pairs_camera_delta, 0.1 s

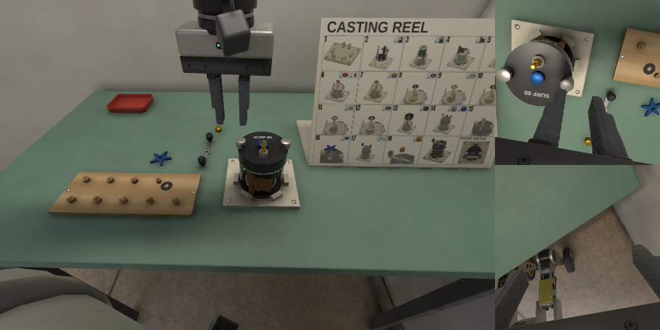R 465 4 176, 0 70 71, 93 26 -26, 110. L -25 -78 330, 0 70 71, -100 -6 6, 25. Base. Head 22 45. Camera 1203, 0 -70 -71

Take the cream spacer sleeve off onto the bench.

R: position x=+0 y=+0 z=+0 | L: position x=+40 y=+2 z=-23 rotation rx=+0.0 ry=-1.8 rz=-1.8 | base forward=+0 left=+0 turn_left=+0.0
